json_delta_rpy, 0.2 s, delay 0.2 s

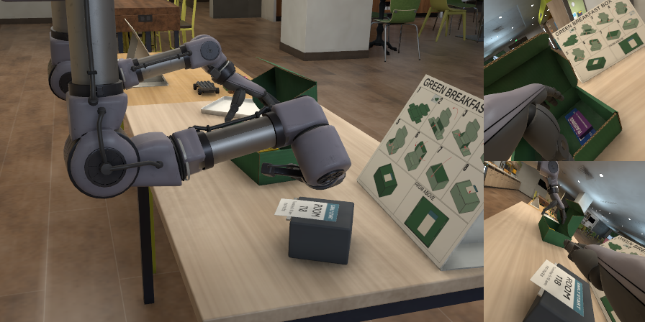R 394 -142 891, 8 27 -96, 50 82 27, 31, tips 55 104 74, 31 145 95, 5 154 102, -20 145 98, -44 120 88. L 448 273 923, 7 -13 -99, -98 15 -9, 96, tips 15 20 119, 27 -114 120, 5 -114 121, -17 -114 118, -41 -109 98. Base. Camera -47 -1008 1345, 32 88 -35, 94 -34 1

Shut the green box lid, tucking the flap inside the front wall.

{}
